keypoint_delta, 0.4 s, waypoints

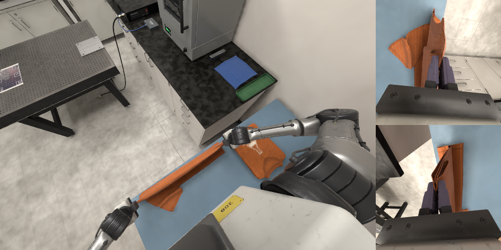R 230 734 185, -9 99 14, 55 16 -82, 5. L -278 733 -150, -9 99 13, -55 -15 82, 5. Base. Head -35 69. Camera 958, 0 93 36, 100 0 0

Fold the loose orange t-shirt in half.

R494486510499500500494499507 L494487510498499499493498507 B500500500
